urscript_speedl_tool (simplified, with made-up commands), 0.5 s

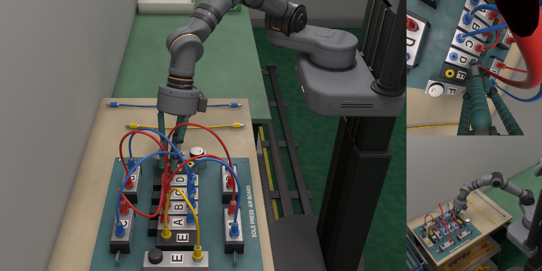R -80 769 934, -13 92 -37, -31 -39 -87, 18. Base. Camera 853, 0 59 81, 100 -1 0

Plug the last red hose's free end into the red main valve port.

speedl(in_tool([0.002, -0.027, 0.049, 0.06, 0.02, 0.01]), a=5)
rq_move(255)
set_base([0.000, 0.000, 0.000])
